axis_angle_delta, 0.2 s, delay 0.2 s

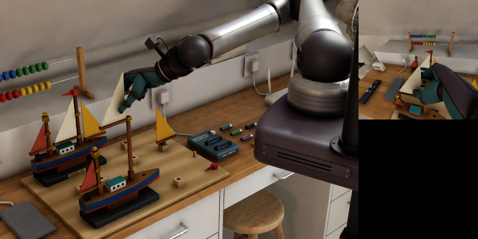R 536 99 310, 24 61 -76, 94 -35 1, 0, tips 15 39 124, 23 52 126, 6 53 125, -10 43 56, -22 41 51. Base. Camera -260 1064 891, 48 -75 -45, -84 -54 -1

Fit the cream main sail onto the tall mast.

position: 0.0 -0.1 -0.8; rotation: 0.77 0.61 -0.18 0.1; thumb: 0.1 1.4 -0.5; index: -0.2 -0.8 -0.3; middle: -0.1 -0.6 -0.3; ring: 0.0 0.0 0.0; little: 0.0 0.0 0.0
base: 0.0 0.0 0.0
